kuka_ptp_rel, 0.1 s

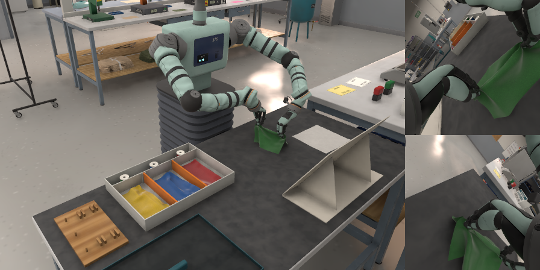R joints 60 24 -76 97 78 -55 9, 350 91 72, 1 1 -100, 3 100 1, 0, tips 12 41 104, 19 38 104, 4 45 107. L joints 57 42 -65 79 115 -61 -38, 486 98 67, 0 0 -100, -4 100 0, 0, tips 13 -34 104, 17 -44 104, 3 -40 105. Torso joints 316. Base. Camera 1298 -1072 856, -66 56 -50, 65 76 0

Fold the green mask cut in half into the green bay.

R: PTP_REL {A1 0.68, A2 0.07, A3 0.12, A4 0.17, A5 1.04, A6 -0.51, A7 0.07}
L: PTP_REL {A1 0.35, A2 0.25, A3 0.13, A4 0.50, A5 0.16, A6 -0.22, A7 0.41}
